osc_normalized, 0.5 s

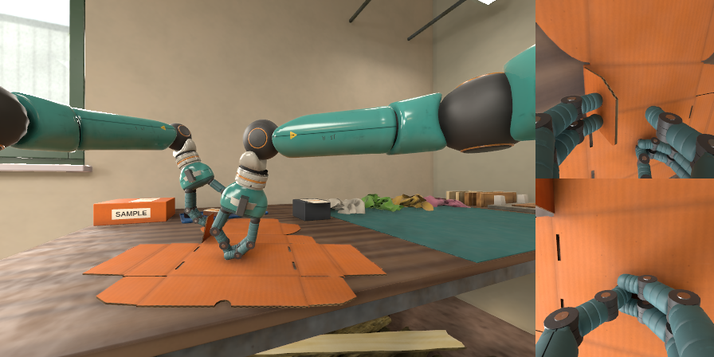R 550 79 16, 18 30 -94, 5 -96 -29, 0, tips 0 -2 143, 12 1 144, -12 -1 142. L 662 144 67, -1 -43 -90, -1 -90 43, 41, tips 0 29 146, 12 -29 147, -12 -29 147. Base. Head 0 0. Camera 181 0 165, 100 0 0, 0 -100 0

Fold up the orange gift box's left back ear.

[0.000, 0.000, 0.000, 0.000, 0.000, 0.000, 1.00, 0.000, 0.000, 0.000, 0.000, 0.000, 0.000, 0.000, 0.000, 0.000, -0.001, -0.256, -0.197, 0.139, -0.006, -0.001, 0.38, 0.000, 0.000, 0.000, 0.000, 0.006, -0.004, 0.000, 0.000, 0.000, 0.000, 0.000, 0.000, 0.000, 0.000]
